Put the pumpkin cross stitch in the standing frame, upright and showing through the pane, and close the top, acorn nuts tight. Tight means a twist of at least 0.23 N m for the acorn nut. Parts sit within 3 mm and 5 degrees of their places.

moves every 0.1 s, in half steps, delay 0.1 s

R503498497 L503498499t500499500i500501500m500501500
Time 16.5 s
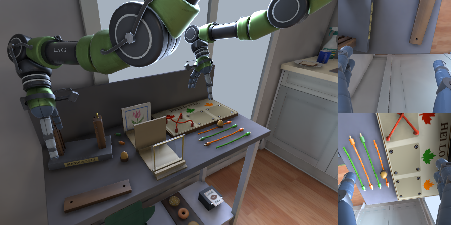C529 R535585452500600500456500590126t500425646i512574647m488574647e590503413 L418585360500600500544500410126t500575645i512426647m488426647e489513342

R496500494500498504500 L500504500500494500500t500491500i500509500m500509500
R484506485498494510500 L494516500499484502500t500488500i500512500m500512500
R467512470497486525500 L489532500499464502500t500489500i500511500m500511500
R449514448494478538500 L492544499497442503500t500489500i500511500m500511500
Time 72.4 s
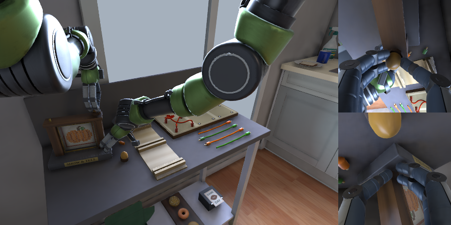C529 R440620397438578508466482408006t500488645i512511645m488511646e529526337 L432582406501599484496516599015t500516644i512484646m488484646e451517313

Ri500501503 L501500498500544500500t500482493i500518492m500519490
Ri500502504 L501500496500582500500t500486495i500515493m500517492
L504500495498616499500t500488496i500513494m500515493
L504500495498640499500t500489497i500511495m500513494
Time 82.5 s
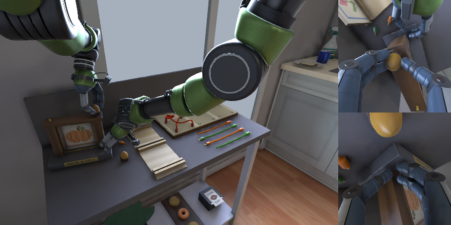C529 R440620398438578508466482408006t500488645i512511646m488511646e529526338 L432583404506599515472516406017t500518644i512483646m488482646e449501331

L490500505500656504500
L492500505500656504500
L493500508501656503500
L495500507502656501500
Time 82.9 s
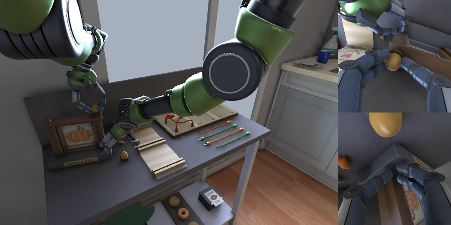C529 R440620397438578508466482408006t500488645i512511646m488511646e529526338 L432583404516599504405517474017t500517644i512483646m488482646e452509324

L497500507504656501500
L499500508504656501500
L500500506504652501500
L502500507502634501500
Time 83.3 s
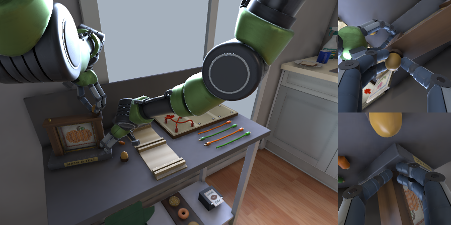C529 R440620397438578508466482408006t500488645i512511646m488511646e529526338 L432583405515599492414517549017t500517644i512483646m488482646e453514318

L500498504502610501500t500494498i500505498m500505498
L500498504502572501500t500498499i500502499m500502499
Ri500508505 Lt500501500i500499500m500499500
Lt500503500i500498500m500498500
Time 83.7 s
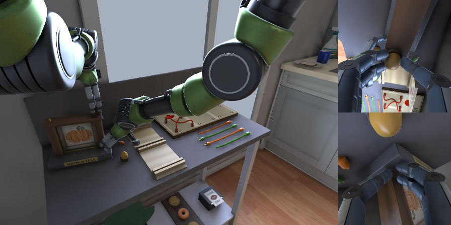C529 R440620397438578508466482408006t500488645i512511646m488511646e529526338 L432583406507599486456516588019t500517644i512482646m488481646e452516314

Lt500504500i500498500m500498500
Lt500505500i500497499m500497499
Lt500506501i500494500m500495500
Lt500505501i500494500
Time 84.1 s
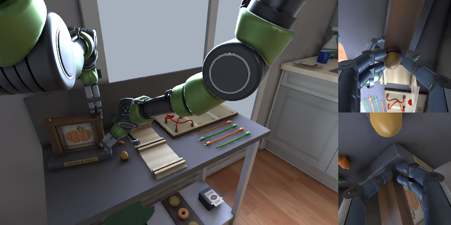C529 R440620398438578508466482408006t500488645i512511647m488511646e529526338 L432583406507599486459516590027t500522644i512478646m488478646e452516314

Ri500508504 Lt500504501i500496500
Li500499500
L499502497
hold
L497502497t500501500
hold
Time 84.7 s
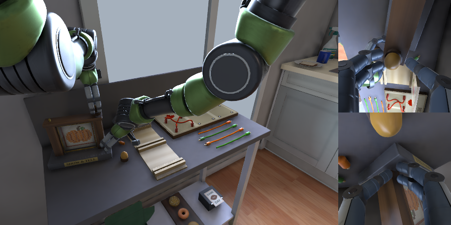C529 R440620398438578508466482408006t500488645i512511647m488511646e529527338 L432583406507599486459516590035t500527645i512474646m488474647e452516314

hold
hold
L498500499500470500500t500501500i500499500m500498500
L499500497500438500500
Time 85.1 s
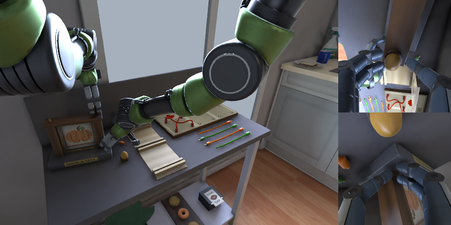C529 R440620398438578508466482408006t500488645i512511647m488511646e529527338 L431583406507599486458516589036t500527645i512474646m488474647e452516314

Ri500508503 L497500497500400500500
L498500495500374500500
L498500495500358500500
L498498495499350502500
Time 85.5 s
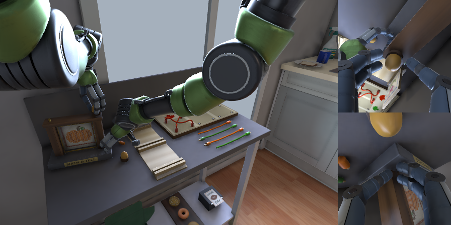C529 R440620398438578508466482408006t500488645i512511646m488511646e529526338 L431583405514599491417517553038t500528645i512473646m488472647e453515315

L498498495499348502500
L499498497499348502500
L500500496499350502500
Ri500507504 L501500496499350502500
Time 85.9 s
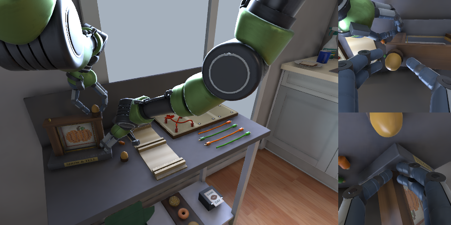C529 R440620398438578508466482408006t500488645i512512646m488511646e529526338 L432583404516599505406517470038t500528645i512473646m488472647e453511322

L500500494499348502500
L502498494498348499500
L502498494498348499500
L503498497498350499500
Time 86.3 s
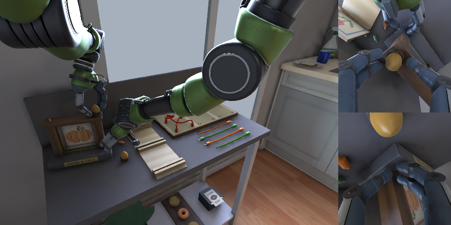C529 R440620398438578508466482408006t500488645i512512646m488511646e529526338 L432583404504599516473517405038t500528645i512473646m488472647e450503330

Ri500507505 L503500497498350499500
L503500499498350499500
L503498499498348499500
L504498501501348498500
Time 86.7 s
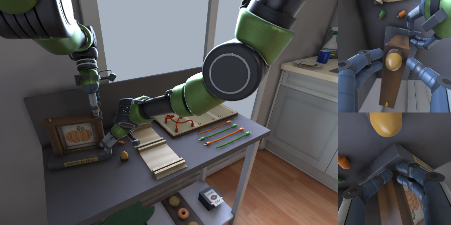C529 R440620398438578508466482408006t500488645i512511647m488511646e529527337 L433583404492599514545516412038t500528645i512473646m488472647e447501331

L504500501501348498500
L501500503501348498500
L500500504501348498500
L500500504501348498500
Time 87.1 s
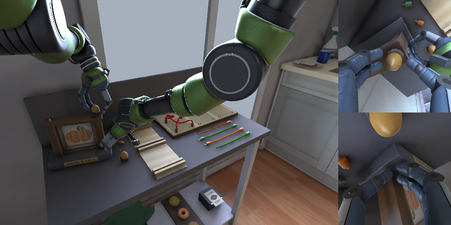C529 R440620397438578508466482408006t500488645i512511647m488511646e530527337 L433583405484599503596517479038t500528645i512473646m488472647e446506326

L499500504501348498500
L499500504501350498500m500501500
L497500503501350498500t500496499i500503499m500503499
Ri500508504 L497500503503352499500t500497500i500503500m500503500
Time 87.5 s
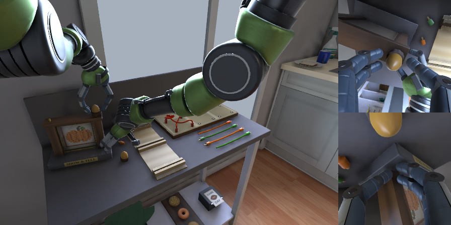C529 R440620397438578508466482408006t500488645i512511647m488511646e529527337 L433583405487599490578517560038t500528645i512473646m488473647e447512319

L497500503503368499500t500498500i500501500m500502500
L497500503503392499500t500495499i500504499m500504499
L499500502502430501500t500496500i500506500m500505500
Li500509501
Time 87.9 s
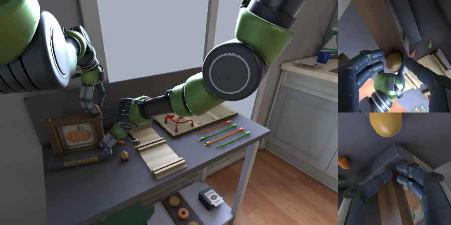C529 R440620397438578508466482408006t500488645i512511647m488511646e529527338 L432583406498599484518516597030t500523645i512477646m488477646e450516314

L500500500500488500500t500497501i500503501m500503501
Lt500497500i500504500m500504500
Ri500508503 Lt500496500i500500499m500505500
Lt500499499i500503499m500501499
Lt500496499i500505499m500503499
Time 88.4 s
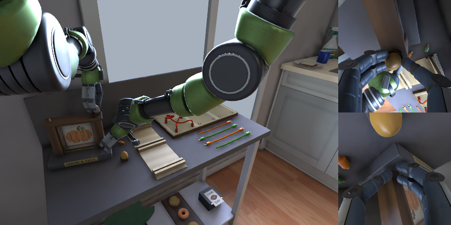C529 R440620398438578508466482408006t500488645i512511646m488511646e529527338 L432583406499599484509516598021t500519645i512481646m488481647e450516313

Lt500493498i500508498m500506498
Lt500493498m500507498
L500500500500504500500t500495498m500506498
Ri500507504 L501500498500530500500
L503500499500560500500
L503502497500600500500
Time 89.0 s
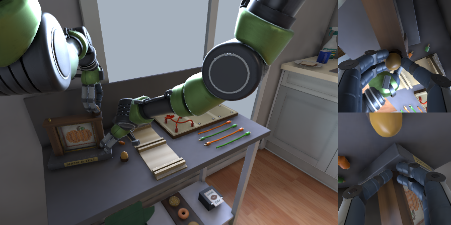C529 R440620398438578508466482408006t500488645i512511646m488511646e529526338 L432583406498599484513516598018t500518644i512483646m488482646e450516313

L503502497500626500500
L504502495500644500500
Ri500507505 L504502495500652500500
L502502494501654498500t500492498i500507498
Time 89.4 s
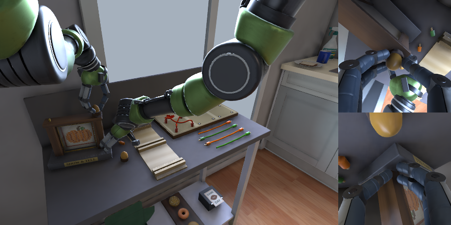C529 R440620398438578508466482408006t500488645i512511646m488511646e529526338 L433583405488599488569516571018t500518644i512483646m488483646e448514316

L502502494499654497500m500506499
L500502494499654497500t500491497i500508497m500506498
L498502493498654499500
L497502492498652499500
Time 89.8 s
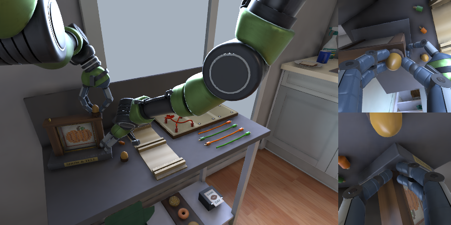C529 R440620398438578508466482408006t500488645i512511647m488511646e529526338 L433583405484599502598516491018t500518644i512483646m488483646e446508324

L494500493498652499500
L494500493498652499500
L493500495498654499500
L493500497499654502500
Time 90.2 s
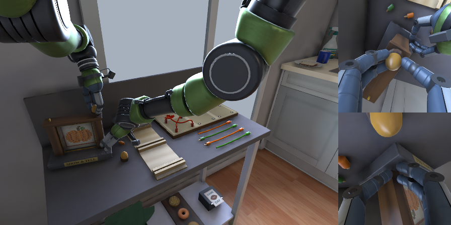C529 R440620398438578508466482408006t500488645i512511647m488511646e529527338 L433583404493599514547516413017t500518644i512483646m488483646e447501331

Ri500507503 L492500499499654502500
L492500499499654502500
L491500501499654502500
L493500502499654502500
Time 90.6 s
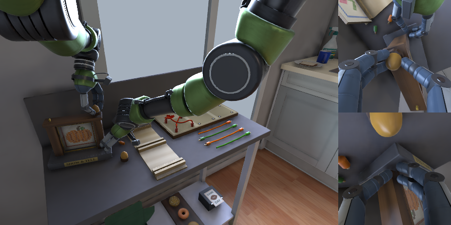C529 R440620398438578508466482408006t500488645i512511647m488511646e529526338 L432583404506599515462516409017t500518644i512483646m488483646e450504329

L492500503499652502500
L494500504499652502500
L496500505499652502500
L498500506502654501500
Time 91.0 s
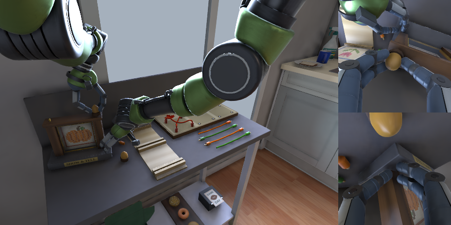C529 R440620398438578508466482408006t500488645i512511647m488511646e529526338 L432583404515599506409516461017t500518644i512483646m488483646e452508324

L498500506502654501500
L500500506502654501500
L502500505502650501500
L502500505502634501500
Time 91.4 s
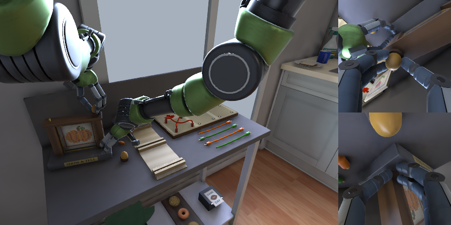C529 R440620397438578508466482408006t500488645i512511646m488511646e529526338 L432583405515599492413517546017t500518644i512483646m488483646e453514317

L501500503502610501500t500493498i500508498m500505499
L501500503502570501500t500495499i500506498m500504499
L499500502502536501500
Li500507498
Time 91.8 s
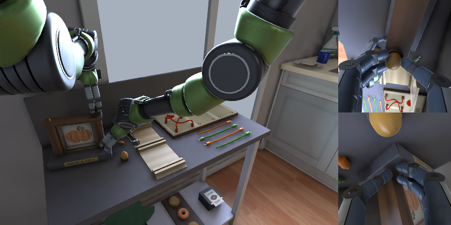C529 R440620397438578508466482408006t500488645i512511646m488511646e529526338 L432583406507599485460516590018t500518644i512483646m488482646e452516314

Lt500494498i500508497m500506498
Lt500493498i500509497m500507498
Li500510497
Lt500496499i500505499m500504499
Lt500501500i500500501m500501500
Lt500502500i500499500m500499500
Lt500503500i500498500m500497500
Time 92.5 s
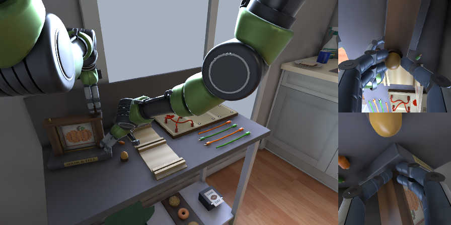C529 R440620397438578508466482408006t500488645i512511646m488511646e529526338 L432583406506599486465515592019t500518645i512481647m488481647e452517313

Lt500504500i500496499m500496500
Lt500504500
Ri500507504
Lt500502500i500498500
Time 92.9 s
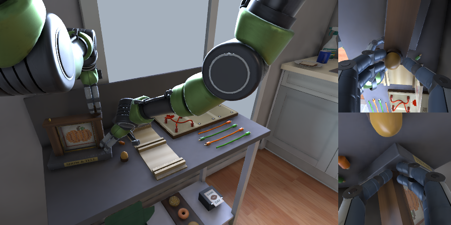C529 R440620398438578508466482408006t500488645i512511646m488511646e529526338 L432583406506599486465515592028t500522645i512478646m488477647e452517313

L499500497500484500500t500505501i500495500m500496500
L497500497500458500500t500505501m500496500
L497500497500424500500
L495500496500392500500t500502500m500498500
L497500497500370500500
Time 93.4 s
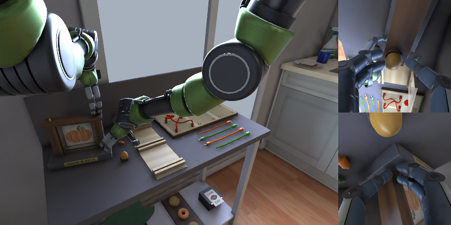C529 R440620398438578508466482408006t500488645i512511646m488511646e529526338 L432583405509599487448516584037t500527646i512473647m488474647e452516314

L497500497500358500500t500501500
L497500497499354502500
L497500497499354502500
L498498495499354502500
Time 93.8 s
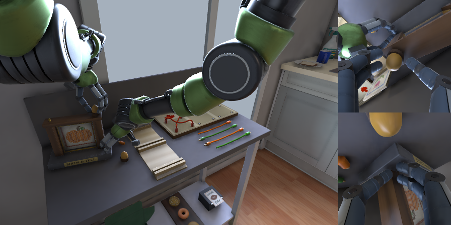C529 R440620398438578508466482408006t500488645i512511646m488511646e529526338 L432583405516599498402517513038t500528646i512473647m488473647e453512320

L500498496499354502500
L500498494500354500500
L502500494500354500500
L502500494498354499500
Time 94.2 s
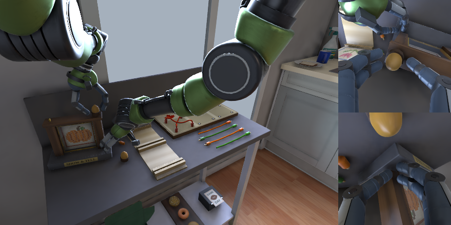C529 R440620398438578508466482408006t500488645i512511646m488511646e529526338 L432583405513599510419516444038t500528646i512473647m488473647e452507326

L503498497498354499500
L503498497498354499500t500497500i500502500m500502500
L503500497498354499500t500494499i500504499m500505499
L503500497498364499500t500498500i500501500m500502500
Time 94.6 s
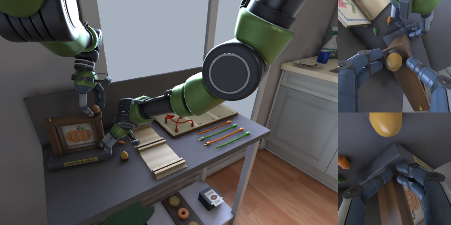C529 R440620398438578508466482408006t500488645i512511646m488511646e529527338 L433583404502599517488517402038t500528646i512473647m488473647e449502331

L503498499498382499500t500493498i500506499m500507499
L503498499498414499500t500497500i500502500m500503500
L500500500498450499500t500491500i500510500m500510500
Lt500497501i500509501m500504500
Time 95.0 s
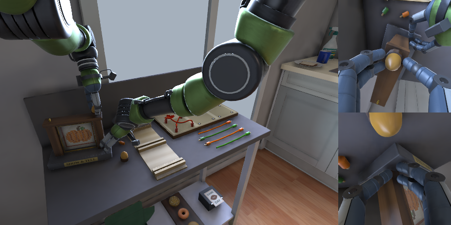C529 R440620398438578508466482408006t500488645i512511646m488511646e529527337 L433583404490599513557516420026t500521645i512478646m488479646e446501331

L498500499t500499501i500504501m500499500
Lt500495498i500503499m500505498
Lt500481492i500512495m500516495
Lt500476488i500517492m500520492
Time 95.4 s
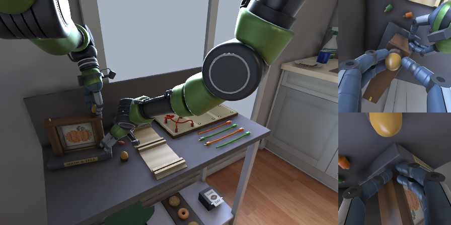C529 R440620398438578508466482408006t500488645i512511646m488511646e529526338 L433583404490599511562515423021t500519646i512482647m488480647e446501331

Ri500507505 Lm500519493
Li500517493m500520493
Lt500477489i500518492m500521492
L498500499502508501500i500519492m500522491
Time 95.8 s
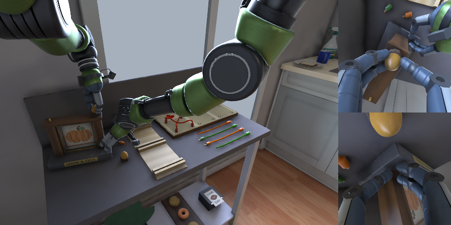C529 R440620398438578508466482408006t500488645i512511647m488511646e529527337 L433583404490599511562515423016t500516644i512484646m488482646e446501331

Ri500507504 L498500499502524501500t500476488
L496500499500544500500
L496500499500562500500t500475487i500520491m500523490
Ri500507503 L496500499500574500500t500474486i500521490m500524489
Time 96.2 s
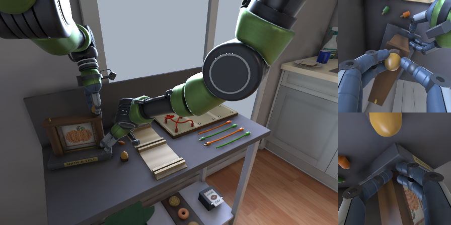C529 R440620397438578508466482408006t500488645i512511647m488511646e529527337 L433583404492599513549516414016t500516644i512484646m488482646e447501331

L496500499500580500500t500472485i500523490m500525489
L496498499500584500500t500470484i500524489m500527488
Ri500507503 L496498499500584500500t500470483i500524488
L496498499500578500500
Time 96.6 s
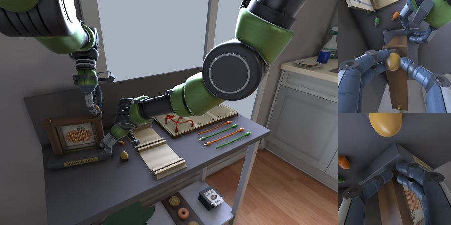C529 R440620398438578508466482408006t500488645i512511647m488511646e529527338 L433583404500599516500516401015t500516644i512484646m488483646e448501332

L496498499500566500500
L496498499500548500500
L498498499500528500500
hold
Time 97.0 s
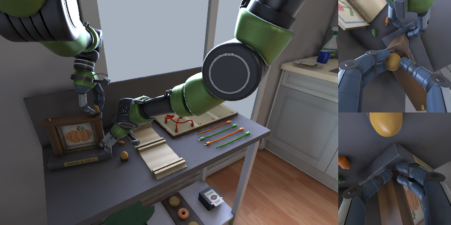C529 R440620398438578508466482408006t500488645i512511646m488511646e529527338 L432583404505599515471515406015t500516644i512484646m488483646e449502331

hold
hold
Lt500471484i500524489
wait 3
L500496500
hold
Ri500506504
hold
hold
L500496500502522501500
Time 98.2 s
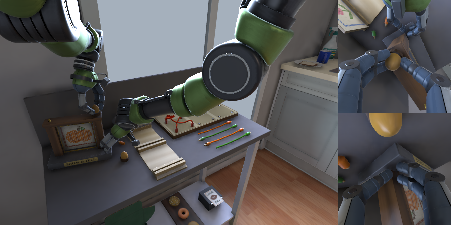C529 R440620398438578508466482408006t500488645i512511646m488511646e529527337 L432583404505599514468515407015t500516644i512484646m488483646e450502330

L497496501502546501500
L497496501500576500500
L495496502500592500500
L495496502500592500500
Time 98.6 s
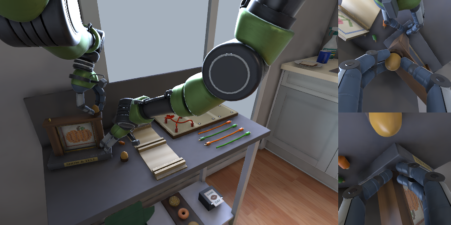C529 R440620397438578508466482408006t500488645i512511646m488511646e529527337 L432583404508599514449516415015t500516644i512484646m488483646e451504329

L497496503500580500500
Ri500507504 L497496501500552500500t500472485i500523489m500526488
hold
L500496500502510501500
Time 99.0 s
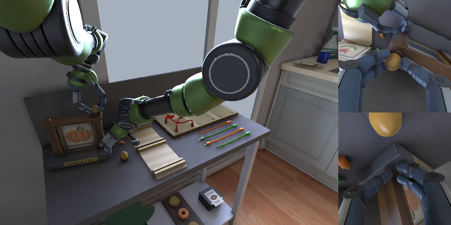C529 R440620397438578508466482408006t500488645i512511646m488511646e529527337 L432583404513599508417516447015t500516644i512484646m488483646e452507326

hold
hold
L500496500500500500500
hold
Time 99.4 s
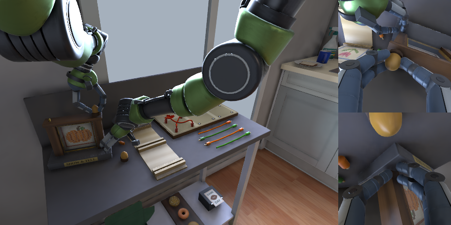C529 R440620398438578508466482408006t500488645i512511646m488511646e529527337 L432583404513599508414515451015t500516644i512484646m488483646e452508325

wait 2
L499496502500524500500
L499496502500550500500
L499496504500582500500
L499496504500600500500
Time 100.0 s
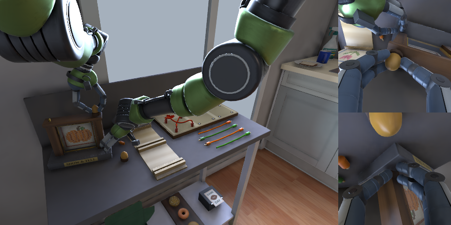C529 R440620398438578508466482408006t500488645i512511646m488511646e529527337 L432583404514599506410515460015t500516644i512484646m488483646e452509324

L499496504500602500500
Ri500507504 L499496504500588500500
L499496504502558501500
hold
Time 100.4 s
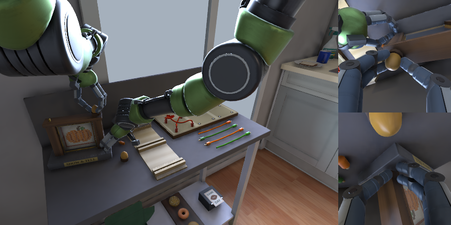C529 R440620398438578508466482408006t500488645i512511646m488511646e529527337 L431583405515599498402516512015t500516644i512484646m488483646e453512320

hold
hold
hold
L500496500500514500500
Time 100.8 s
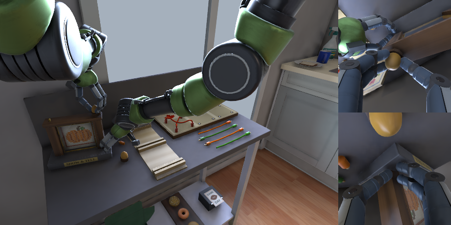C529 R440620398438578508466482408006t500488645i512511646m488511646e529527337 L431583405515599497404515524015t500516644i512484646m488483646e453513318

L500496500500526500500t500473486i500524488m500525488
L500496500500536500500
L500496500500536500500
L500496500500526500500
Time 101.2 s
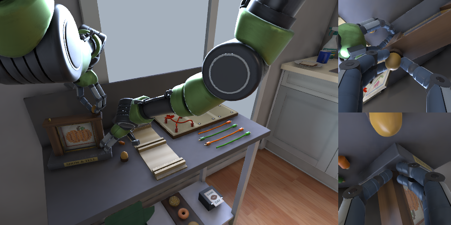C529 R440620398438578508466482408006t500488645i512511646m488511646e529527337 L431583405514599494408515536015t500516644i512484646m488483646e453514317

hold
hold
L498496499501504498500
hold
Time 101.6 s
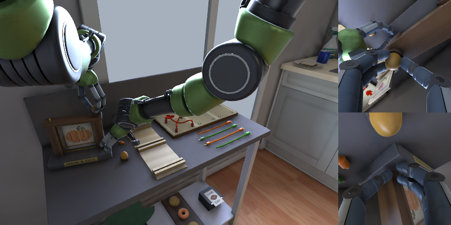C529 R440620398438578508466482408006t500488645i512511646m488511646e529527337 L431583405514599493411515543015t500516644i512484646m488483646e453515317

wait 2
Lt500486494i500513495m500513495
Lt500501500i500501500m500501500
Lt500501500i500499500m500499500
L498498499t500502500i500498500m500497500
